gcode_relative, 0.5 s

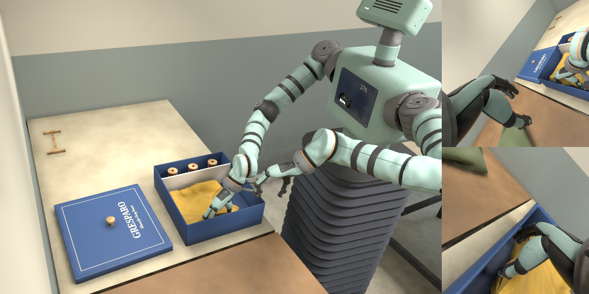R 526 66 39, -1 6 -100, 96 28 0, 62, tips 12 2 105, 18 77 106, 3 77 105. L 452 217 272, 14 -3 -99, -97 20 -14, 49, tips 12 -9 105, 18 -70 105, 3 -70 105. Base. Camera 876 903 923, -31 -78 -55, -95 31 8

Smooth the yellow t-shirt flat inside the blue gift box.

T1 G91 G1 X0.1 Y-0.2 Z-17.8 A0.0 B0.0 C0.0 S62.9
T2 G91 G1 X0.0 Y0.0 Z0.0 A0.0 B0.0 C0.0 S49.5
